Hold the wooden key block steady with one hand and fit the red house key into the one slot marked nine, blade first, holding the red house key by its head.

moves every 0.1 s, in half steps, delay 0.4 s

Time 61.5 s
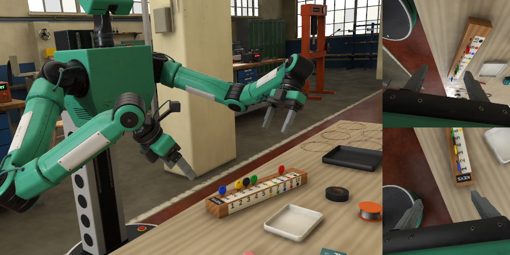C514 R489580454548582531554500416094e382581447 L560571504456585471555500416071e546558599

done
